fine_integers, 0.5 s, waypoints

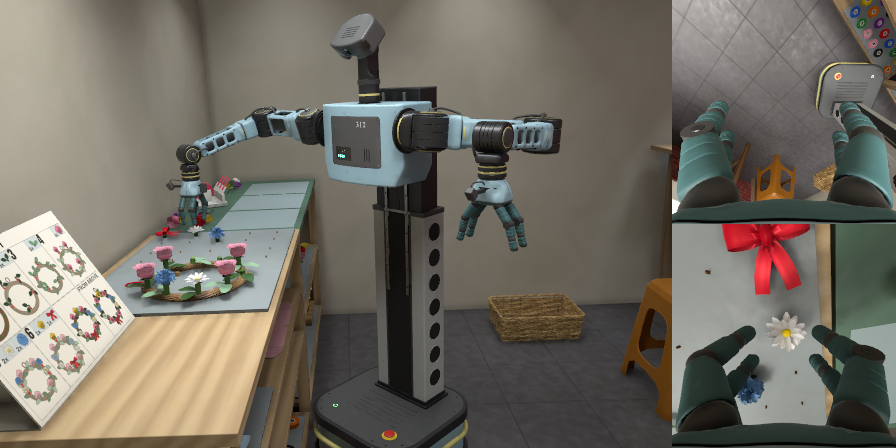R 342 -571 73, 3 0 -100, -82 -58 -2, 58, tips 19 -37 131, 19 37 131, -19 37 131, -19 -37 131. L 202 500 159, 0 0 -100, 0 -100 0, 112, tips 19 66 131, 19 -66 131, -19 -66 131, -19 66 131. Base. Camera 1250 1149 513, -65 -72 -25, -73 68 -5
34206,-57071,7291,-27761,14401,-418,5767,1856,-3714,13088,1857,3674,13068,-1857,3747,13121,-1857,-3745,13148,20207,49986,15909,31415,5,-23,11170,1857,6610,13105,1857,-6606,13105,-1857,-6606,13105,-1857,6613,13102,0,0,0

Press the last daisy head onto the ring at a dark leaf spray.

34207,-57305,3986,-27773,14166,-546,5635,1854,-3424,13138,1857,3420,13121,-1857,3443,13124,-1857,-3441,13151,20213,49988,15909,31416,5,-15,11170,1857,6610,13105,1857,-6606,13105,-1857,-6607,13105,-1857,6614,13102,-1,0,0
